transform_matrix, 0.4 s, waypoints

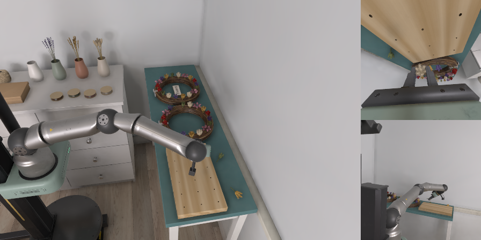R 760 -90 103, 22 67 -71, -95 31 -1, 25. Base. Camera 541 -793 928, 14 73 -67, 98 -17 2
matrix: -0.212 -0.952 0.220 0.760 -0.679 0.305 0.668 -0.090 -0.703 -0.008 -0.711 0.103; gripper: 0.025
base: 0.000 0.000 0.000

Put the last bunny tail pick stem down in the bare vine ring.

matrix: -0.045 -0.923 0.381 0.747 -0.829 0.248 0.501 -0.060 -0.557 -0.293 -0.777 0.155; gripper: 0.022
